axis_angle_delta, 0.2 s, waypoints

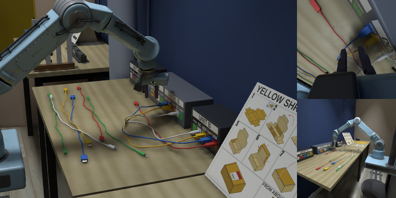R 669 130 89, 13 23 -97, 88 -48 0, 26. Base. Camera 127 -1364 608, 32 89 -32, 94 -34 0

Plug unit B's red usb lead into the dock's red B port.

position: -0.6 5.3 -0.3; rotation: 0.00 -0.01 1.00 8.0; gripper: 2.8
